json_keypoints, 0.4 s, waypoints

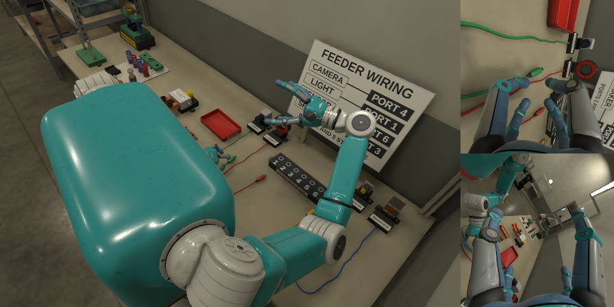R 429 33 417, -39 92 -7, 89 40 24, 126, tips 0 -73 123, 72 0 123, 0 72 123, -72 0 123. L 343 206 64, 74 12 -66, 35 77 53, 38, tips 0 26 123, 25 0 123, 0 -25 123, -25 0 123. Base. Camera -38 -397 902, 38 54 -75, 82 -57 1
{"right": {"points": [476.7, -76.6, 425.1, 364.7, 4.2, 399.3, 494.0, 62.6, 434.3], "thumb": [0.0, -72.6, 123.2], "index": [72.4, 0.0, 123.3], "middle": [0.0, 72.4, 123.3], "ring": [-72.4, 0.0, 123.3]}, "left": {"points": [253.5, 191.2, 143.5, 352.5, 228.3, 79.7, 332.5, 183.7, 48.9], "thumb": [0.0, 26.1, 123.3], "index": [25.1, 0.0, 122.8], "middle": [0.0, -25.1, 122.8], "ring": [-25.1, 0.0, 122.8]}, "base": [0.0, 0.0, 0.000]}

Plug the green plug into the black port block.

{"right": {"points": [477.0, -76.5, 425.1, 364.9, 4.3, 399.3, 494.2, 62.6, 434.3]}, "left": {"points": [287.5, 197.6, 121.1, 384.4, 238.3, 56.4, 366.0, 192.8, 26.0], "thumb": [0.0, 26.2, 123.3], "index": [25.4, 0.0, 122.9], "middle": [0.0, -25.4, 122.9], "ring": [-25.4, 0.0, 122.9]}}
